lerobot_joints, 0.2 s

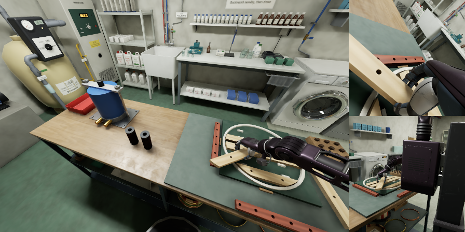R joints 72 80 -92 117 65 -39 21, 442 -276 88, 0 0 -100, 91 42 0, 35, tips 12 14 104, 19 62 105, 5 62 105, -8 35 47, -18 35 43. Torso joints 635. Base. Head 6 43. Camera 133 5 582, 73 8 -68, 10 -99 0
{"j1.pos": 72.4, "j2.pos": 80.2, "j3.pos": -91.6, "j4.pos": 117.4, "j5.pos": 65.3, "j6.pos": -39.3, "j7.pos": 21.3, "grip.pos": 44, "thumb_x.pos": 12.4, "thumb_y.pos": 14.3, "thumb_z.pos": 104.2, "index_x.pos": 19.3, "index_y.pos": 62.2, "index_z.pos": 105.5, "middle_x.pos": 4.7, "middle_y.pos": 61.9, "middle_z.pos": 105.5, "ring_x.pos": -8.1, "ring_y.pos": 35.1, "ring_z.pos": 47.0, "little_x.pos": -18.2, "little_y.pos": 35.2, "little_z.pos": 42.6, "t1.pos": 635.1, "forward.pos": 0.0, "left.pos": 0.0, "turn_left.pos": 0.0, "pan.pos": 5.8, "tilt.pos": 42.8}

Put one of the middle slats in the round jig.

{"j1.pos": 70.9, "j2.pos": 83.7, "j3.pos": -90.7, "j4.pos": 118.6, "j5.pos": 58.5, "j6.pos": -40.6, "j7.pos": 33.0, "grip.pos": 26, "thumb_x.pos": 13.1, "thumb_y.pos": 30.3, "thumb_z.pos": 100.7, "index_x.pos": 18.7, "index_y.pos": 54.5, "index_z.pos": 104.2, "middle_x.pos": 4.6, "middle_y.pos": 53.3, "middle_z.pos": 103.2, "ring_x.pos": -9.0, "ring_y.pos": 35.9, "ring_z.pos": 47.1, "little_x.pos": -18.0, "little_y.pos": 35.2, "little_z.pos": 42.6, "t1.pos": 635.1, "forward.pos": 0.0, "left.pos": 0.1, "turn_left.pos": 0.0, "pan.pos": 5.8, "tilt.pos": 42.8}
